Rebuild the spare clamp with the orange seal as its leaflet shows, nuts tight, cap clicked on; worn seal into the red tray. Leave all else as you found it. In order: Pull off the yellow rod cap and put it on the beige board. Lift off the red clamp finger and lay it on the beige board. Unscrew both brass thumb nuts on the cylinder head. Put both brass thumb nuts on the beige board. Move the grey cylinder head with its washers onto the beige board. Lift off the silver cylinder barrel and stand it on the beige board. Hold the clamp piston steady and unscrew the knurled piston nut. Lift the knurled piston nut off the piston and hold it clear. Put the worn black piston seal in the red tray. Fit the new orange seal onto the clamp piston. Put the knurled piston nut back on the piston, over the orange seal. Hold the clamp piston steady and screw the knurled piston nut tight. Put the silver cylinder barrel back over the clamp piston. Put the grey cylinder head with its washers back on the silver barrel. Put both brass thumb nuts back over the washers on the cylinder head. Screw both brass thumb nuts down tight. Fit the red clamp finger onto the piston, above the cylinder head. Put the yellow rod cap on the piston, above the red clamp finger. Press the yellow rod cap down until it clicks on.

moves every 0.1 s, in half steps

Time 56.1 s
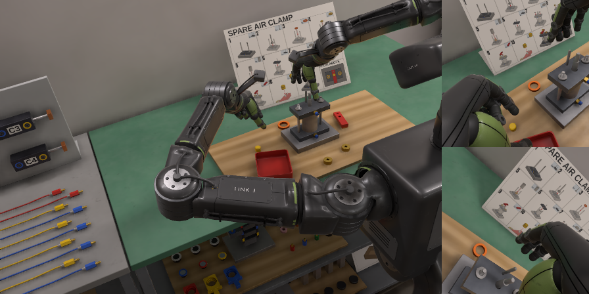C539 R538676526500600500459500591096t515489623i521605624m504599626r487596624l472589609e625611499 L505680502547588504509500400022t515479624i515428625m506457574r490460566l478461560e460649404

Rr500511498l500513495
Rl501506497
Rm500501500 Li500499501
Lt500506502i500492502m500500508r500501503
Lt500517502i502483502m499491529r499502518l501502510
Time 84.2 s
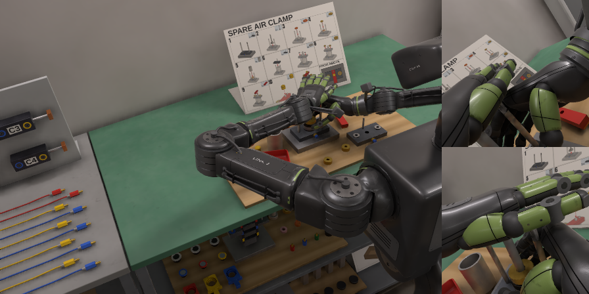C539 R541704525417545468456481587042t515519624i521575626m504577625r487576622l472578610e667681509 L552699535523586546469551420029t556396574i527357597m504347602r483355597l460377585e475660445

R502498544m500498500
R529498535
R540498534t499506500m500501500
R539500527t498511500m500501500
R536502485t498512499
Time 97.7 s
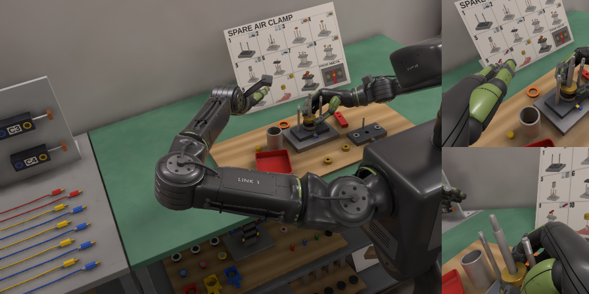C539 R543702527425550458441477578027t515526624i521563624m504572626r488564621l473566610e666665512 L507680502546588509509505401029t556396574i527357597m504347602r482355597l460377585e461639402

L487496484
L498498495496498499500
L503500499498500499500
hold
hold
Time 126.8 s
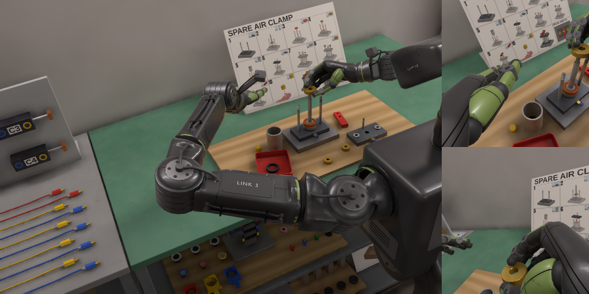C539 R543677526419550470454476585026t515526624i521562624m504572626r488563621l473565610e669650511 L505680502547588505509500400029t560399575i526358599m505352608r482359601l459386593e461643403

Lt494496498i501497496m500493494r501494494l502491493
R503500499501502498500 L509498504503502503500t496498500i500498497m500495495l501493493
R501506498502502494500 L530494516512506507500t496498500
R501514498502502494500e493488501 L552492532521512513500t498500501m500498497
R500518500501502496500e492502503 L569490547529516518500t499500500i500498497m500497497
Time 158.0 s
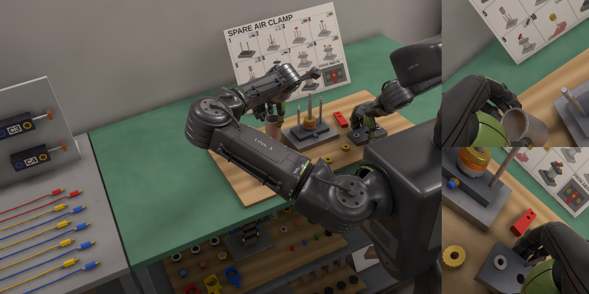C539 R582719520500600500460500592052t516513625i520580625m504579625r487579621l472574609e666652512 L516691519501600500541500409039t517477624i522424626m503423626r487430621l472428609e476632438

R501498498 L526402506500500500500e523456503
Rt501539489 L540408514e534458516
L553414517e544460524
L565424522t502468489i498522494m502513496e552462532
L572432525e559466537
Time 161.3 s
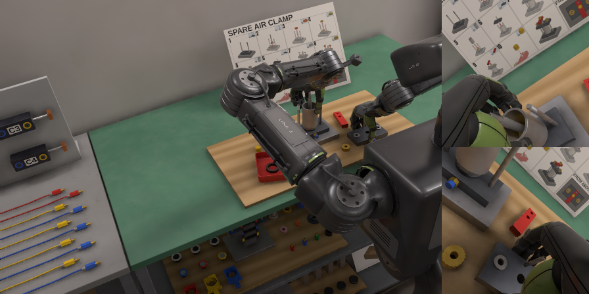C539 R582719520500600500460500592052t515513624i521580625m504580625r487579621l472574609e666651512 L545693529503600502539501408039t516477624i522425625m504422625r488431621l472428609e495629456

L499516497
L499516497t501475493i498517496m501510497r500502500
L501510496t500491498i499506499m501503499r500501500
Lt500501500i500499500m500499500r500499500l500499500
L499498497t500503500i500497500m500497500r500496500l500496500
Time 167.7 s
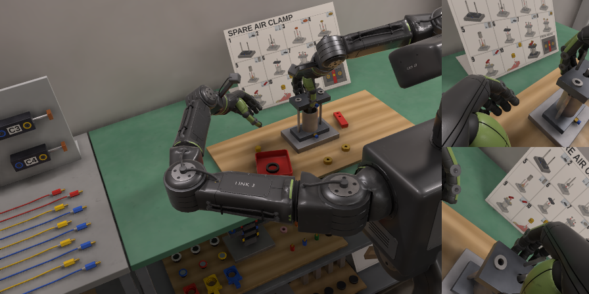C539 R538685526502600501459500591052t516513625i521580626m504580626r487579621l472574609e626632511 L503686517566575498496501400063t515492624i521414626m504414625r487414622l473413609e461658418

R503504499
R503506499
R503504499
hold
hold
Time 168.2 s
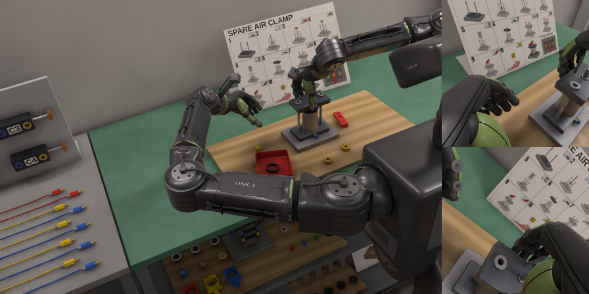C539 R538687526502600501459500591052t516513625i521580626m504580626r487579621l472574609e626633511 L503686517566575498496501400063t515492624i521414626m504414625r487414622l473413609e461658418

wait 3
R503496497498498499500
R503498497
R503500499501498498500
R503502499
R503502497
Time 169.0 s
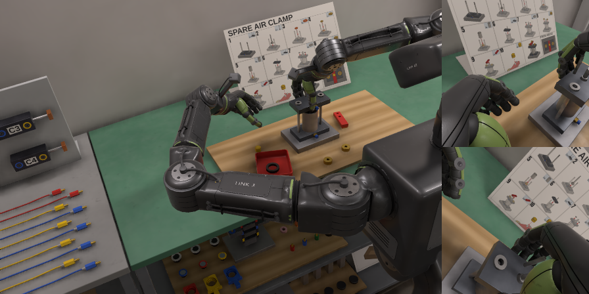C539 R538688526503600501457501590052t516513625i521580626m504580626r487579621l472574609e626634512 L503686517566575498496501400063t515492624i521414626m504414625r487414622l473413609e461658418

R503500497
R504498500
R504498501
R503498499
hold
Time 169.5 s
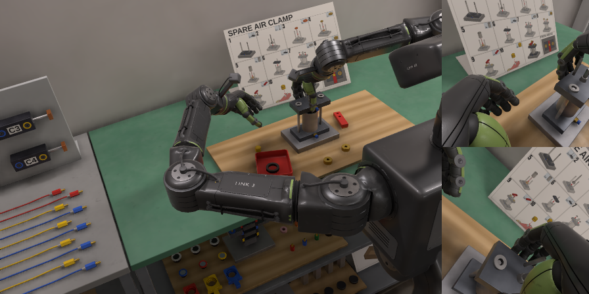C539 R539689526503600501457501590052t516513625i521580626m504580626r487579621l472574609e626634512 L503686517566575498496501400063t515492624i521414626m504414625r487414622l473413609e461658418

hold
R505498498
R505500498
R503504499
R503506499
R503508499
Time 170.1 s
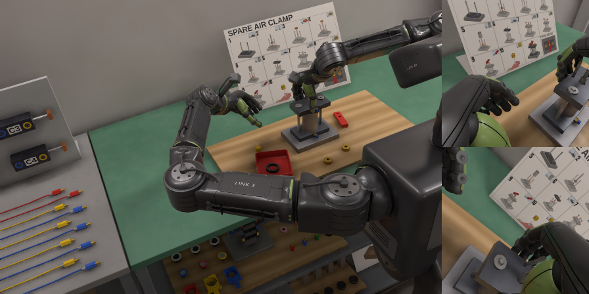C539 R539690526503600501457501590052t516513625i521580626m504580626r487579621l472574609e626635512 L503686517566575498496501400063t515492624i521414626m504414625r487414622l473413609e461658418

R503506499t501538490e498500499
R503506499t500530494i499484498m500491498r500496500e498498499
R503502499t500510499i500494499m500497499r500499500
R503500499t500499500i500501500m500501500r500501500l500501500
Rt500497500i500503500m500503500r500503500l500504500
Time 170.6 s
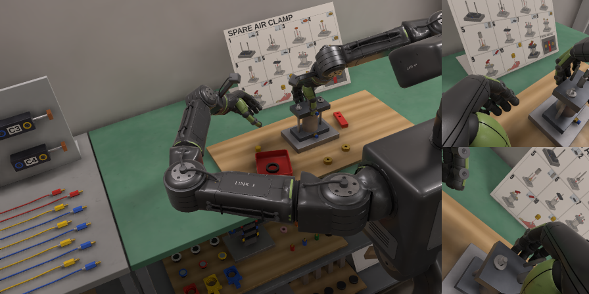C539 R539693526503600501457501590054t516511625i521581625m504580626r487580622l472575609e626635512 L503686517566575498496501400063t515492624i521414626m504414625r487414622l473413609e461658418

Rt500496500i500505500m500505500r500505500l500506500
Rt500488499i500513500m500512500r500512500l500517499
Rt499491500i500508500m500508500r500508500
Rt499496500i500503500
R503490499t500501500
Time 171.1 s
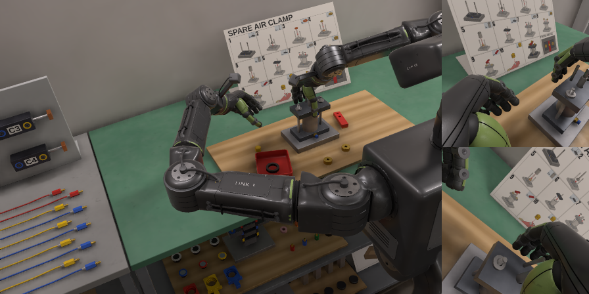C539 R539692526503600501457501590075t515501624i521591626m504591626r487591622l472591608e626635512 L503686517566575498496501400063t515492624i521414626m504414625r487414622l473413609e461658418

R503470497t500502500
R507446499499500502500t500502500
R523426503499498504500
R545430507494496509500
R573460512489490517500e600504508
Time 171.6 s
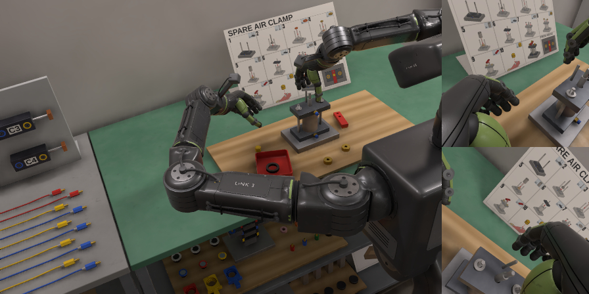C539 R543678527499600499456501590072t515503624i521590626m504591626r487590622l472591609e633631511 L503686516566575498496501400063t515492624i521414626m504414625r487414622l473413609e461658418

R594490519484484524500e633530508
R602506520483484526500
R598512518484486524500
R598514518484484524500
R597514517484484524500
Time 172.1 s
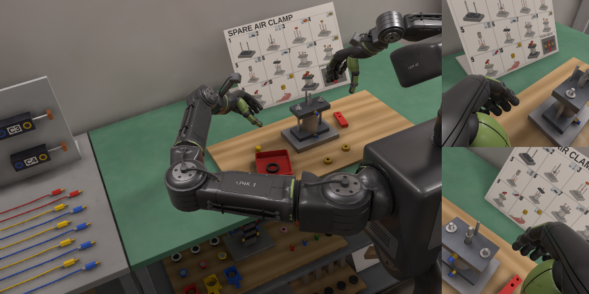C539 R568679532478596483443502582072t515503624i521590626m504591626r487590622l472591609e669643510 L503686517566575498496501400063t515492624i521414626m504414625r487414622l473413609e462658418

R596514517484486524500
R588512516485488522500
R570510513489490517500e558526463
R544504509494492510500
R518502503
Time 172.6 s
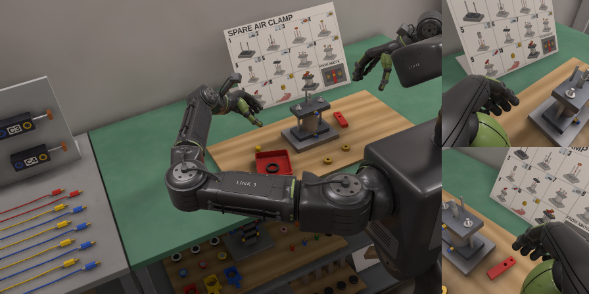C539 R588682536465589470435500576072t515503624i521590626m504591626r487590622l472591609e689653499 L504686517566575498496501400063t515492624i521414626m504414625r487414622l473413609e462658418

R504500500
R499498497500500500500
hold
hold
Lt500503501i499496501m500510497r500504499
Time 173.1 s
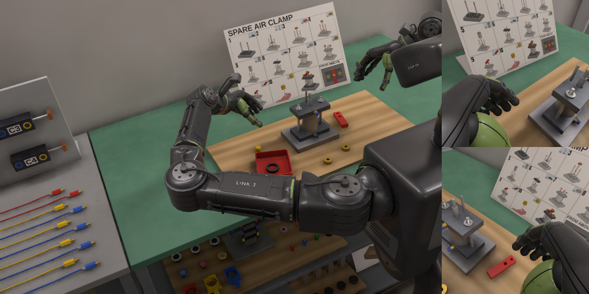C539 R588682536464588469435500576072t515503624i521590626m504591626r487590622l472591609e689653499 L504686517566575498496501400063t515492624i521414626m504415625r487414622l473413609e462658418

Lt500510501i497488501m501530483r500520492l502513501
Lt500516500i495484499m502537465r501540473l505539490
Lt500516498i495486497m502527459r502538455l506546469
Lm501512471r500522457l504531452
Lr501506474l500509464
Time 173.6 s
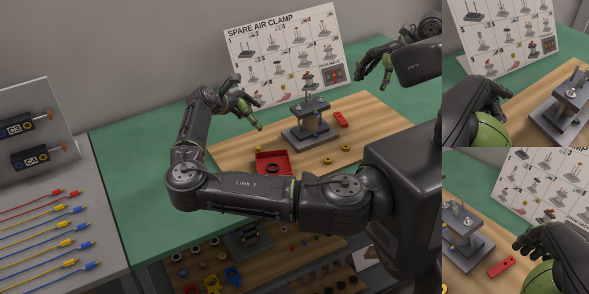C539 R588682536464588469435500576072t515503624i521590626m504591626r487590622l472591609e689653499 L503686517566575498496501400071t515511623i515396624m506456580r489459573l479463570e462658418

Lm500502493l500500484
Lm500500495r501500496
Rm500499500 Ll501500498
Rt500497500i499504500m500489497r500496500l500501500
Rt500492500i497509500m500472486r501477494l502487502 Ll501500498
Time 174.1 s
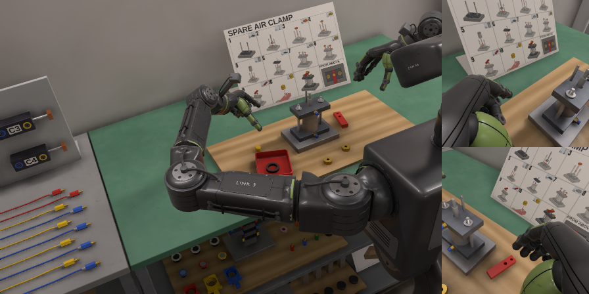C539 R588682536464588469435500576071t515502624i521593626m504583624r487588621l472591609e689653499 L503686517566575498496501400071t515512623i515395624m506456574r490459566l479461561e462658418

Rt500487499i495513498m501458465r502455472l505460494 Ll500500498
Rt500488499i495511498m502468459r503457456l507448469
Rm502483466r502476457l504465452
Rl501490462
Rm500498493l500501484
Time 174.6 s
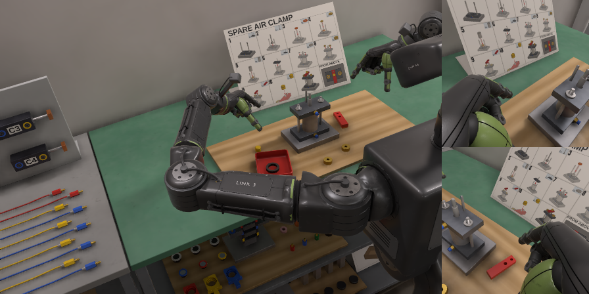C539 R588682536464588469435500576071t515488623i515606624m506543576r490540571l478539564e689653499 L503686517566575498496501400071t515512623i515395624m506456574r490459566l478461560e462658418

Rm500500498l501500496
Rr500500498l501500498
hold
Rr500500498l500500498
R497504492t500517502i500483502r500501497l500500498 L514496493t500489501i500512501
R490514483497500501500r500501498 L536494485499498502500
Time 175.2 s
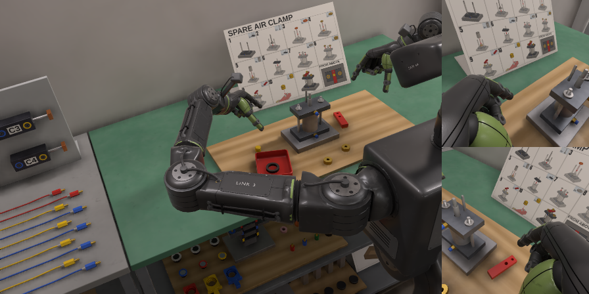C539 R587683535464588469435500576058t515497625i515596626m506544575r490540567l479539560e689654499 L505686516566575498496500400062t515506624i515403626m506456574r490459566l478461560e461658418

R483524474496500505500t500514501i500486501 L562492473501496503500t500486501i500513501
R477530467496498505500t500510500i500489500 L583490465501494503500t500488500i500512500
R473536461496498505500t500510500i500489500 L594488460499494504500t500488500i500512500e498472488
R470540458495500507500t500512500i500489500 L599488458499494504500t500488500i500510500e501466496
R470542458495500507500t500510500i500490500 L598490460501494503500t500489500i500511500e503470503
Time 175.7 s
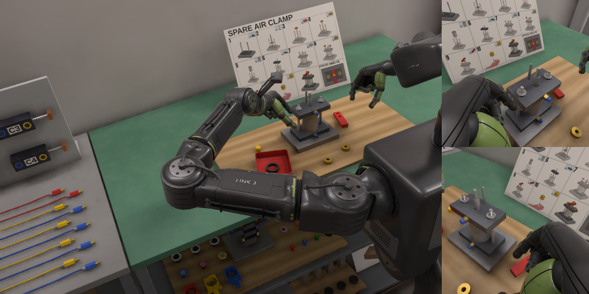C539 R580693525460585465434500575030t515515625i515577626m506544575r490540566l479539560e689657500 L529684506563577501501500400034t515487625i515421626m506456574r490459566l478461560e461652415

R468542457495498507500t500508500i500495500 L598494460501494503500t500490500i500505500e508470516
R466540456495498507500t500501499i500495499m500500499 L593508462499494502500t500497500i500505500
R466542456496500505500t501514497i501483496m500500497r500500498l500501498 L583536465499494502500t500498500
R469538459496500505500t500505499i500494499m500500499r500500499l500501500 L562562473499496502500t500499499i500505499
R472536463496498505500t501515497i502487497m500500498r500500498l500500498 L536584485t501486497i502516496m501500498r500500498l501499498
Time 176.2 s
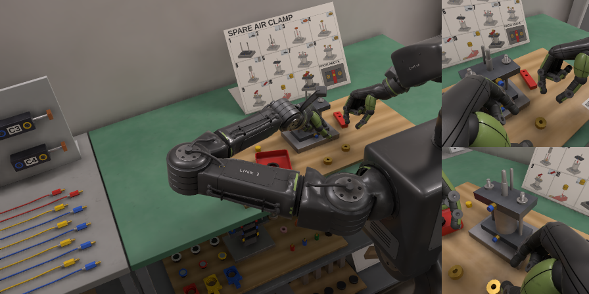C539 R571704514456581460433500574011t515527623i516564624m506543573r490540565l478540559e685661503 L550694498561579504506500400022t515480624i515429625m506456574r490459566l478461560e463649421

R476532469496498505500t499494501i499509502m500500502r500500501l500500501 L516584492t500495499i500506499m501500500r500500499l501499500
R480524475496500505500 L507566494t501486497i501513497m500500498r500500498l500499498
R487514480 L501542496t499506502i498491502m500500502r500500501l500500501e500526504
Rt500496501 L499518497i499491502e501506503
Lt499509502m500500502
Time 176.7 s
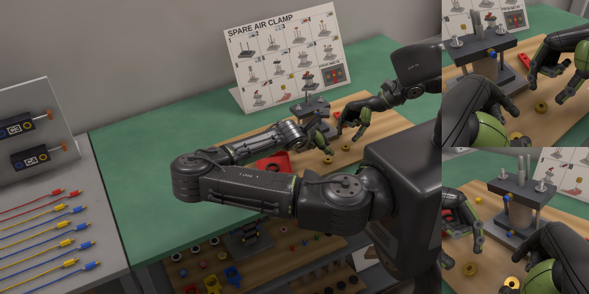C539 R567708509454579458433500574021t514521624i515572625m506543574r490540566l478539559e682665504 L552707497562579504506500400019t515477624i515430625m507456574r490459566l479461559e463658424

Ri500501500
hold
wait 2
R499498497 L498498499
hold
hold
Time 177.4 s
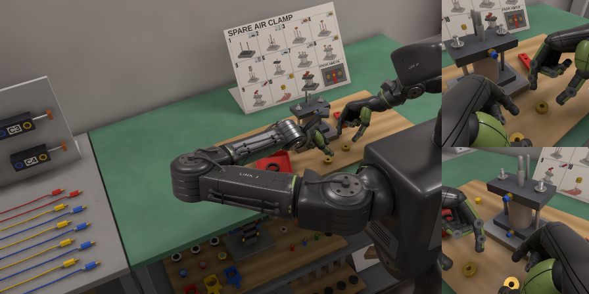C539 R567708509454579458433500574022t515521625i515572625m506543574r490540566l478539559e682665504 L551707498562579504506500400021t515478624i515428625m506456574r490459566l479461559e463658424

hold
R501514498 L500512496
R500528496 L499528493
R500528496 L499530493
R499520497 L500524496
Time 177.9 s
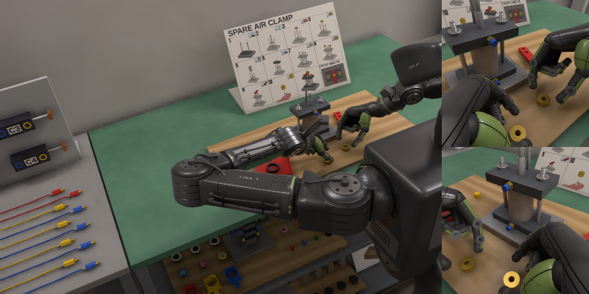C539 R567714509455579458433500574022t515521625i515572625m506543574r490540566l478539559e682667504 L551712497562579504506500400021t515478624i515428625m506456574r490459566l479461559e463661424

R501516498 L501518498
R501518498 L501518498
R501518498e495504502 L501518498
R501516498e495502502 L501518498
R501508498
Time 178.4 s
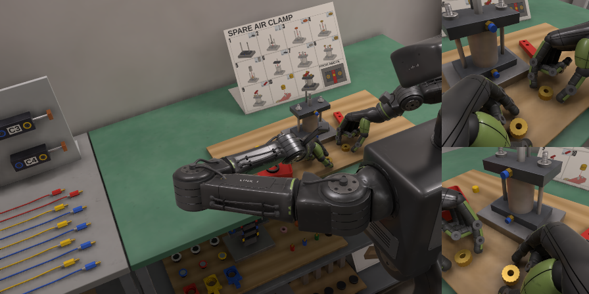C539 R567719509454579458433500574022t515521625i515572625m506543574r490540566l478539559e681669504 L551718497562579504506500400021t515478624i515428625m506456574r490459566l479461559e464665424

hold
hold
Rt500507500i500494500 Lt500493500i500506500
Rt500503500i500496500 Lt500497500i500503500
Rt501508499i501494499m500500499r500500499l501500499 Lt501492499i501507499m500500499r500500499l500500499
Rt500512497i501489497m500500497r500500497l501500497 Lt500495500i500506500m499500500r500501500l500500501
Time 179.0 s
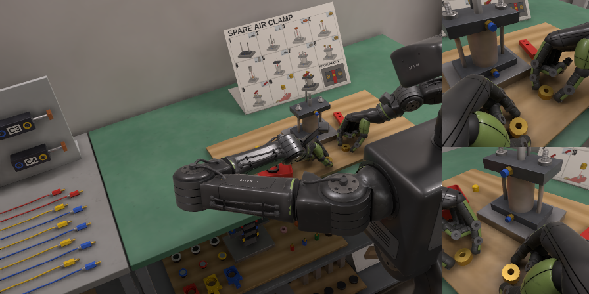C539 R567719508455579458433500574013t516527624i516567625m506543574r490540566l479539559e681669504 L551718497562579504506500400013t515472624i516434625m506456574r490459565l479461559e464665424

Rt501514497i502488497 Li500504500l500500501
Rt501509498i501492498m500500497r500500497l501500497 Lt500499500i500501500r500500501
Rt501509498i501492498m500500497r500500497 L501500498t501494498i501505498m500500499r500499499l500500498
Ri501491498m500500497l500500498 Lt501489497i501510497m501500497r500500497l501500497
Rt501510498m500500497r500500497l500500498 Lt501488496i501511496r500500497
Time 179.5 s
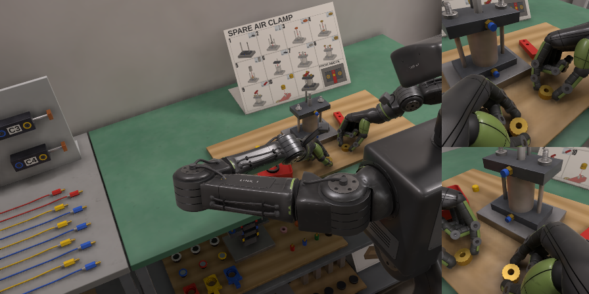C539 R567719508454579458433500574010t515529624i516565625m507544569r490540561l479540555e681669504 L551718497562579504506500400010t515471624i516435625m506456572r490460564l479461558e464666424

Ri501490498m500500497l500500498 Lt500487497i501512497m500500497r500500497l501499497
Rt501511497i501489497m500500497r500501497l500501498 Lt501488497m500500497r500500497
Rm500500497l500501498 Lm500500497r500500497l500500498
Rt501511497m500500497r500501498 Lm500500497r500500497l500500498
Ri501488497m500501498r500501498l500501499 L501496498
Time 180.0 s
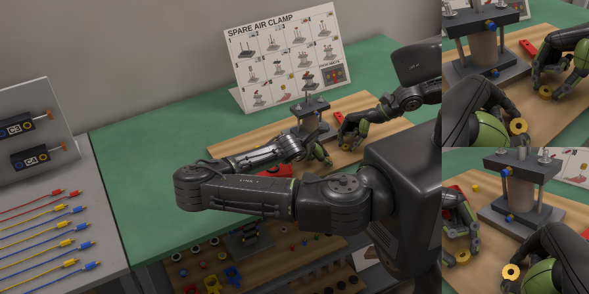C539 R567719508454579458433500574009t515530624i516565625m507544564r490541557l478541552e681669504 L551718497562579504506500400010t515471624i515436625m506456568r490460560l479460554e464666424

R501488498 L501486498m500500497r500499497l500499498
R500474500 L500472500
R497452501m500501499r499502499l500501499 L497450503m500500497l500499498
R494432504e501486503 L492430510500498500500m500500497r499499498e498448499
R490418513502504501500e493460508 L484420524500490500500e503444503
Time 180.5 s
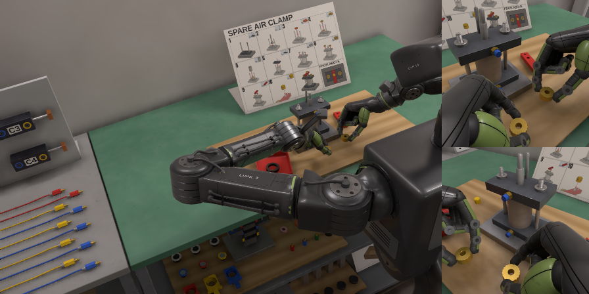C539 R566708510454579458433500574010t515530624i515565625m507545562r490543556l478542551e682666505 L550706499562579505508500400010t515471624i515436625m507456563r490459557l478459552e463659424

R485410522500508500500e487452512 L473418539500482500500e505452504
R476410533500516500500e477460514 L466420551500480500500t500488497m500499499r500498499l500499499e506458507
R472420543500524500500e469468518 L464426557500478500500e507462509
R466424551500528500500e462466519 L463428560502478501500e511464515
R466428553499528502500e456466519 L462430558502478501500
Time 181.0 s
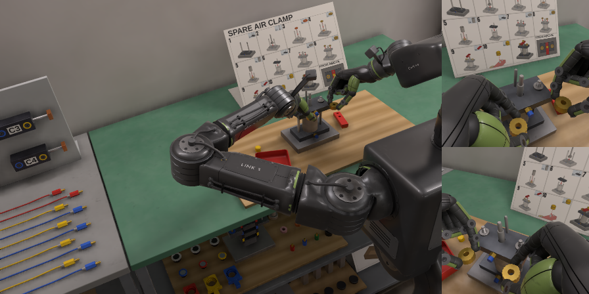C539 R558686522447579468448501586010t515530624i515565625m507545562r489543556l478542551e675655509 L540686514559579517527500404010t514471624i515436625m507455562r490457555l478458551e465647426

R464438552499526502500 L462434558500476500500
R467450549502526501500 L465444555500476500500
R478484532502516501500 L477480536502486501500
R490514513 L489514517502494501500
R499522502500502500500 L496524505
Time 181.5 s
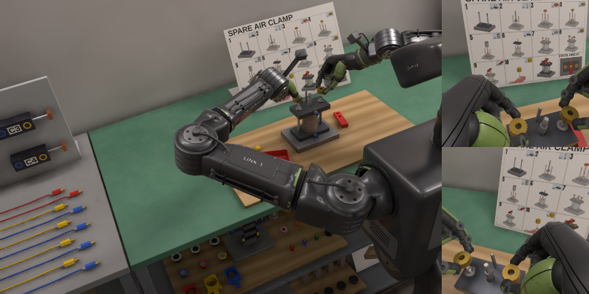C539 R552681532443578476461501592010t515530624i515565625m507545562r489543556l478542551e666651512 L533680525557578525540500408010t514471624i515436625m507455562r490457555l478458551e468644430

R501512498 L501514498
R501506496 L501504496
hold
hold
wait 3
L503498497
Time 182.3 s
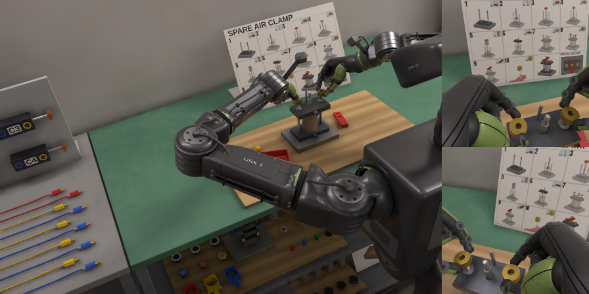C539 R552682531443578476462500592010t515530624i515565625m507545562r489543556l478542551e666652512 L533681525557578525540500408010t514471624i515436625m507455562r490457555l478458551e467645430

hold
hold
hold
R501504498502500501500 L503502497498502499500t502488497i502512496
R501510498504500501500 L505508498
R500512500 L505510498
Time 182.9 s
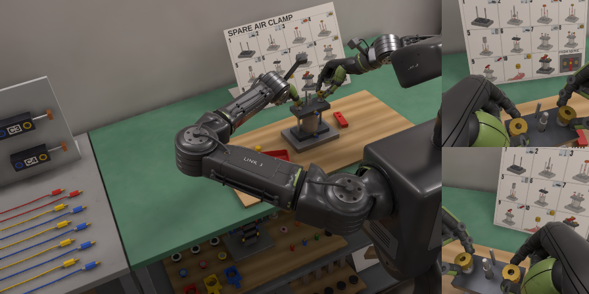C539 R552684531442578477462499592010t515530624i515565625m507545562r489543556l478542551e666653512 L534683525557578524539499408011t515471624i515436625m507455562r490457555l478458551e468645431

R500510500 L503508499499500502500
R501508498 L501508498
R501506496t500508498i502491498 L499506497t501491498i501509498
R501504498t500503499i501497499 L500504496t500497499i500503499
R501502498t500499500i500501500 Lt500501500i500499500
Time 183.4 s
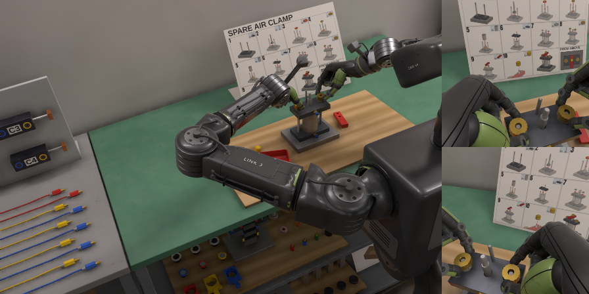C539 R552686532442578477462499592011t515529624i516565625m507545562r489543556l478542551e666654512 L534685525557579524539499408011t514471624i515434625m507455562r490457555l478458551e468646431

Rt500497500i499503500 L501500498t500503500i500497500
Rt500496500i499505500 Lt500505500i500496500e502492501
Ri500504500
Rt500497500i500502500m500499503r500498502l501498502 L501496498t500503500i500498500m500501503r500501502l500501501
R504498500m500498507r500499504l500499503 L499498497m500501506r500504504l501503503
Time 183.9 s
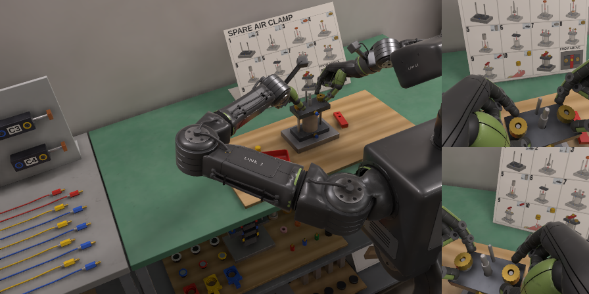C539 R552686532442578477462499592018t515524624i515570625m507545564r490542557l478541552e666655512 L534685525557579524539499408018t514476624i515430625m507456564r490458557l478458551e468645431

R519502507t500498500m500498507r501497505l500499504 L482500491i500499500m500500507r500501505l501502506
R532504513498498499500m500499507r500499506l501497504 L467502480503500499500t501501500m500500506r500501503l501502505
R523502507m500500505r500500504l501498505 L484502465m500500506r500499505l500500502
Rm500500502r500500504 L506498459m500501504l500500502
R501498498501500498500m499501502l500501503 L516496481m500500502
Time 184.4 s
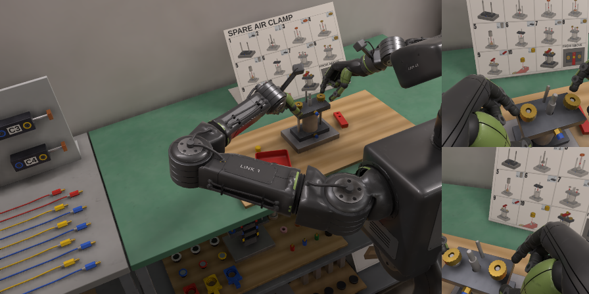C539 R556687534443578476461500592018t515523624i515570625m507543573r490540564l478539558e670655511 L531685518557578525540500408019t515477624i515429625m507457573r490459564l478461557e465647424

Rr500500502l500500502 L519498506m500500501r500500502
L521500517l500500502
R503500499m500500501r500500501 L528500516r500501501
L536498512i501502500r500501501
L537498511i502505500
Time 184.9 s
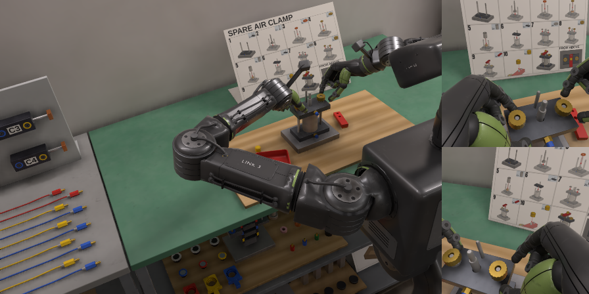C539 R556687534443579476461500592019t515523624i515571625m506543574r490540566l478539560e670655511 L536685522557578525540500408022t515477624i514423626m507457574r490460566l478461559e467647429

L514500529i502508500l501500500e518490531
L488500547i502508499e517492528
L474498528i500502500e503504508
L472500500i499499500e495506491
L471498491t498497500i499498500
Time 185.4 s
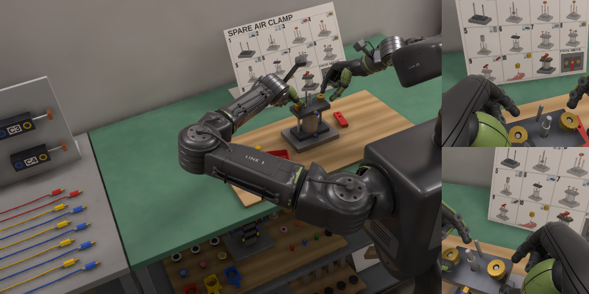C539 R557687534443579476461500592019t515523624i515571625m506543574r490540566l478539560e670655511 L533686528557578524539500408024t518482625i515430625m507457574r490460566l479461559e469646433

L469498492
L467498497t496492499
R497498503 L472498495t496490498
R492498520e492494503 L498498462t498489498
R487498532e477494508 L526498431t500495499
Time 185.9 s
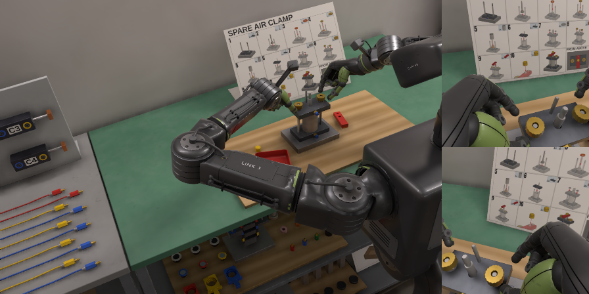C539 R555688537443579476461500592019t515523624i515571625m506543574r490540566l478539560e669655511 L529686522557578524539500408017t513474623i515430625m507457574r490460566l479461559e466647427

R484496513e477498508 L530496452t501501500
R483496489e483496506 L525496493
R483498482e485496505 L522498515t501503501
R478500480t504499501e480500507 L527498518
R471502482t508501501 L534498512
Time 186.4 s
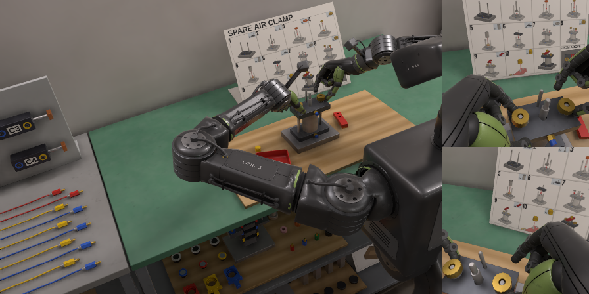C539 R551687535444579476461500592025t508517624i515571625m506543574r490540566l478539560e665654513 L535685522556579525540500408023t514477624i514423626m507457574r490460566l479461559e466646428

R469502481t510504501 L532500511i502507500
R491498464t510509500 L510502530i502510500
R515496448t506511499 L485500548i501509499
R528496468t500503500 L475498529i500502500
R527498496t497500500 L477498499i499498500
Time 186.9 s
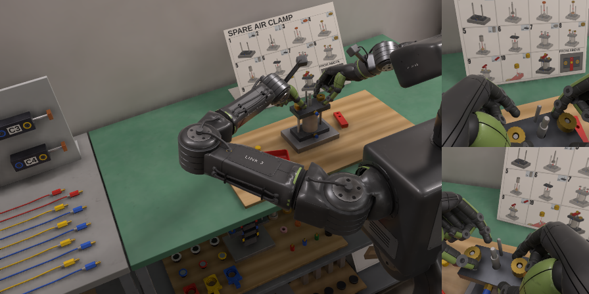C539 R552687528443579476461499592020t518524625i515576626m506543574r490540566l478539560e666654512 L534686529557578524539500408023t517482625i515431625m507457574r490460566l479461559e469647434

R528500505t497498500 L473498491e490498481
R528500500t498499500i500493499 L470498494t498493499e492492482
R529498497t499499500i500491499 L468498498t497491499e494498487
R523498501i501489499 L473498493t497488498
R497500535i501491499 L499498461t498487498
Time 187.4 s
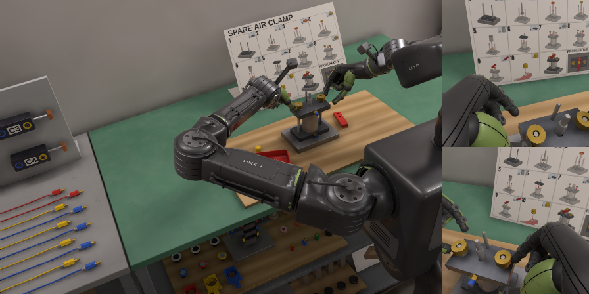C539 R558687530443579476461500592018t515523625i515569625m506543574r490540566l478539560e672655510 L528686526557578525539500408018t514476624i515429626m507457574r490460566l479461559e467646429

R473500567i500496499e466498514 L523496432t500493499
R470500542i500502500e464492514 L527496455t501501501
R478496502 L524498495t501504501
R483498482i500503501 L523498513
R480500479 L526498515t501503500i501501500
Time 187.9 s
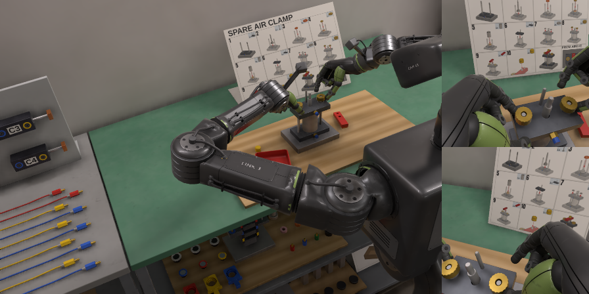C539 R552687536444579476461500592021t508520624i515570626m506543574r490540566l478539560e666654512 L533685521556579525540500409021t514476624i514424626m507457574r490460566l479461559e466646427

R473500481t508502500 L534500512
R470500479t510505500 L532500511i502508499
R487498462t511509500 L510500530i502510499
R512496449t508511499 L483500547i502509499
R528498468t500503500 L474500528i500501500e505498509
